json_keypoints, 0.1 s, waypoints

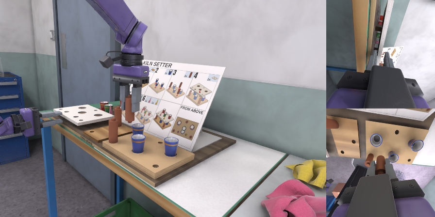R 568 -41 149, 0 0 -100, 62 -78 0, 27. L 365 265 40, 93 35 0, 0 0 100, 22. Base. Camera 388 -639 307, 42 87 -25, 91 -42 6
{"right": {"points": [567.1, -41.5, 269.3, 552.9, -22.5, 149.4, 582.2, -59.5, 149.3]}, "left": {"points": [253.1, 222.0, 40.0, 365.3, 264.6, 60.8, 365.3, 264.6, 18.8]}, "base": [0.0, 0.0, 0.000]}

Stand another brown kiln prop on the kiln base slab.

{"right": {"points": [577.2, -107.7, 265.2, 566.0, -93.7, 145.1, 589.0, -122.7, 145.3]}, "left": {"points": [252.6, 221.5, 39.3, 364.5, 264.5, 60.8, 364.7, 264.5, 18.7]}, "base": [-0.7, 0.0, -0.001]}
